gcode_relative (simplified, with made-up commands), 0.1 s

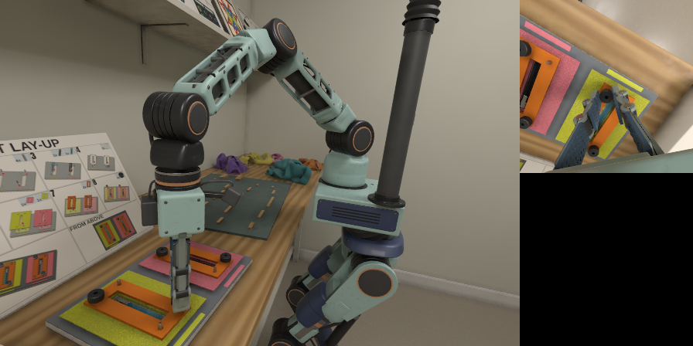R 267 533 60, 0 1 -100, -66 75 1, 23. Base. Camera 47 845 359, 29 -93 -24, -95 -31 6

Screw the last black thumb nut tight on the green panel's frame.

G91 G1 X0.2 Y-0.2 Z-1.1 A0.0 B0.0 C0.0 S16.9
